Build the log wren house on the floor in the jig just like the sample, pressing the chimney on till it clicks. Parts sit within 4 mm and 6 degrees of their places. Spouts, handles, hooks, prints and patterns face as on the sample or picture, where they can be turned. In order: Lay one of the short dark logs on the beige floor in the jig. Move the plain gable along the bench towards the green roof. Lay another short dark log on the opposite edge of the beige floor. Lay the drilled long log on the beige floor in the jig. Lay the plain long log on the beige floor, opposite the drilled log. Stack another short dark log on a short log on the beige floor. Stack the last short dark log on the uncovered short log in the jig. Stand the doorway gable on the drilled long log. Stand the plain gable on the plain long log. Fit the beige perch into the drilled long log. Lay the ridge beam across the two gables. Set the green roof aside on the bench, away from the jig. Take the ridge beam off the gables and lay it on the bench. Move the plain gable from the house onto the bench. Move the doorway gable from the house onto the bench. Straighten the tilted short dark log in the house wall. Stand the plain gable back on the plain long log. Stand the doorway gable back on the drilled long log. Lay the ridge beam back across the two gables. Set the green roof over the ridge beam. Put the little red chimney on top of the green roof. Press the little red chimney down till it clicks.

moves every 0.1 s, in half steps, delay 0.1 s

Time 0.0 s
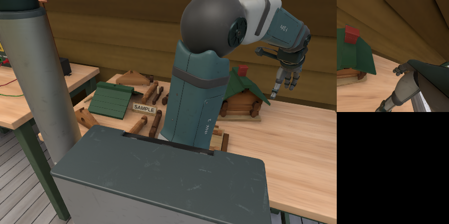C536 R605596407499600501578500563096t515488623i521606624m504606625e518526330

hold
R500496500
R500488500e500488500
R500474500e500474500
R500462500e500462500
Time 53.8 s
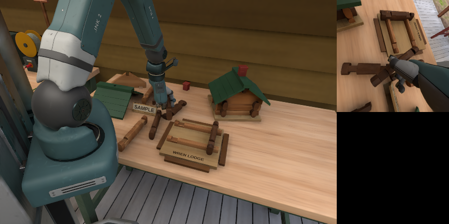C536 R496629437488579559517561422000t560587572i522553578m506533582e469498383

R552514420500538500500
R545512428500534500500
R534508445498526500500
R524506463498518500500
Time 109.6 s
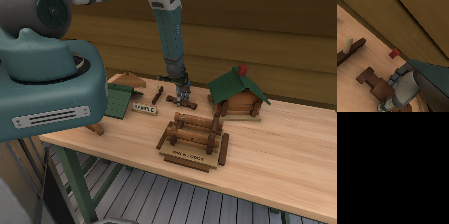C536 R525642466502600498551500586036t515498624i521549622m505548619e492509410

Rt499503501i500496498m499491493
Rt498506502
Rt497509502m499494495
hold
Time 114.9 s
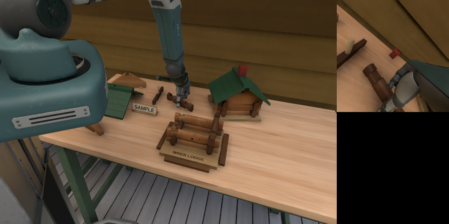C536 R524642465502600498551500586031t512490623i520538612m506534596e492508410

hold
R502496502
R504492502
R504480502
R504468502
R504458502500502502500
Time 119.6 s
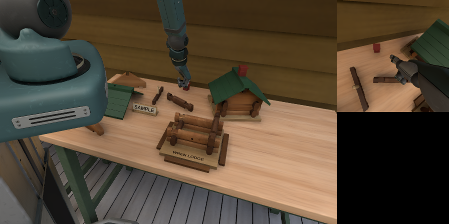C536 R511621461450586511586548517000t565596580i524550576m505555583e488488406

R482498495493536512500i502503502m497499499
R484500495491536512500m496499499
R486502497491538512500
R486504497492538510500i502503502
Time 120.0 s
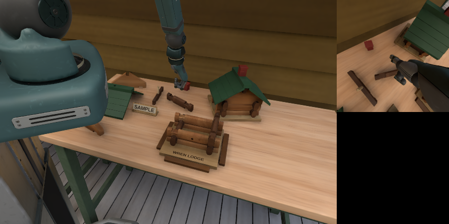C536 R507620460446581522581557488000t565596580i524549576m505554582e486487407

R486504497492538510500m496499499
R488506497492536508500
R492512498492534508500i503503502m495499499
R494526500492528506500i503503502
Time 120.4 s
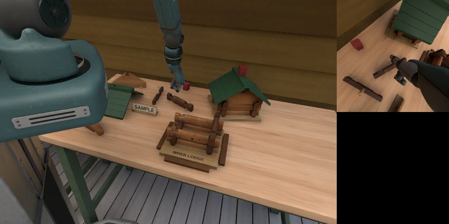C536 R504621460448580531573560466000t565596580i524548575m504553582e485488408

R494542500494520504500i503503502
R496548500498510502500
R498542498i504503503
R500528500i503504503
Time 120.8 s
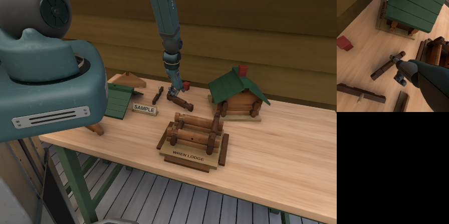C536 R503629460451580535565560453000t565596580i525547573m504551581e485496411

R500512500500500500500i504503503
R502502500i503505503
Ri504504503
Ri503505504
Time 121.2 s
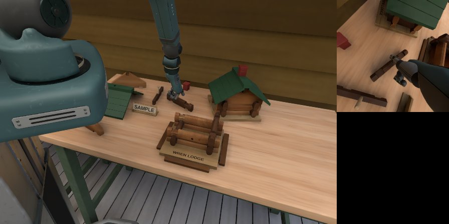C536 R504632460451580535565560453000t565596580i525546573m504550581e486498411

hold
Ri504504503
Ri503505504
hold
Ri504504503
Ri503505504
hold
hold
Ri504504503
Ri503505503
hold
Ri503505504
Ri504504503
Ri503505504
hold
hold
Ri504504503
Ri503505504
hold
hold
Ri504504503
Ri503505504
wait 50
Rt500492505i502506504m495491499
Rm496491499
Rt501491504i501507505m497491499
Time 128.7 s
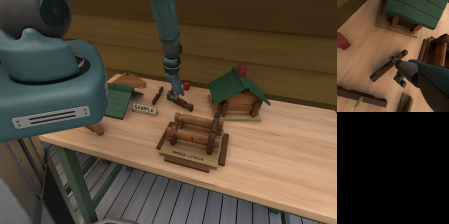C536 R504632460451580535565560453000t564591584i525545572m503546584e486498411

Rt504491501m499491499
Rt505491500i500508506m499491499
Rt507491500i499508506m500491498
Rt507491500i499507506
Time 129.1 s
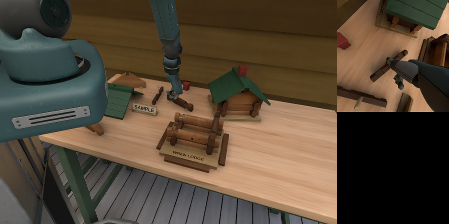C536 R504632460451580535565560453000t568581585i525546572m504543589e486498411

Rm500492494
Ri500502502m500496496
Rt501499500
hold
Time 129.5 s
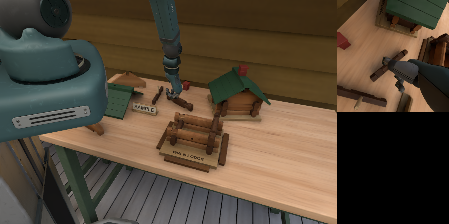C536 R504632460451580535565560453000t574574585i523552578m505534583e486498411

Ri500501500m501499499
R500502500i499500500
R500512500
R502526500
R504544500500498500500
R506554500
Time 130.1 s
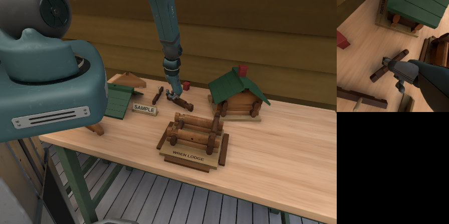C536 R504636460451580535565560453000t574574585i522552578m506533582e487502412

R504546500
R502526502
R502510502
hold
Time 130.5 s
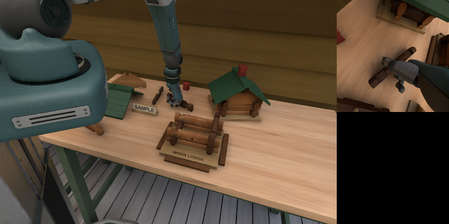C536 R505643460451580534565560454000t574574585i522552578m506533582e487508413

Rt499500500
hold
Rt487509496
hold
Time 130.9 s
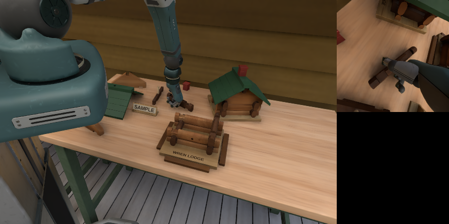C536 R505644460451580535565560454000t573574585i522552578m506533582e487509413

Rt490507497
Rt495504498
Rt498502497
Rt499501497
